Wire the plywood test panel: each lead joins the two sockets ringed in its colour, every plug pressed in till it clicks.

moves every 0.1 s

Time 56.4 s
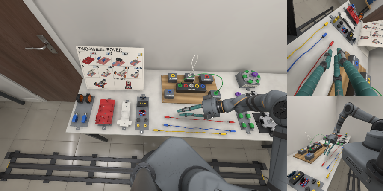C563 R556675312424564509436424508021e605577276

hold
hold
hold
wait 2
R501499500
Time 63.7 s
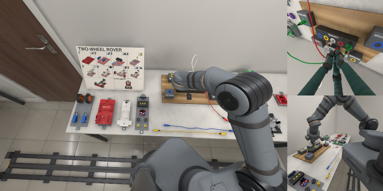C563 R571663360542577549450564442009e560566286

hold
hold
hold
R500501499
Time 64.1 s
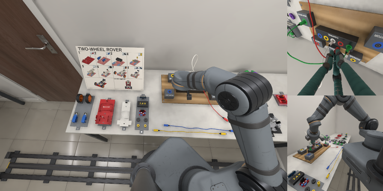C563 R571664360542577549450564442009e560566286

R500501499500499500500
hold
R501499500500500500500
hold
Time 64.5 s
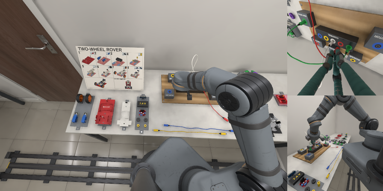C563 R571664360542577549450564442009e560566286

R500500500
R500501500
R501505503499500499500
R502510507499500498500
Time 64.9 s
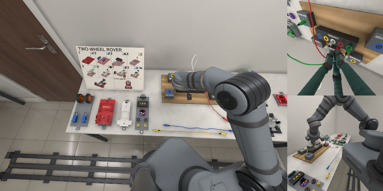C563 R571665361542577548451564441009e560567287

R501512506
R501512503
R500508500500500500500
R500507500
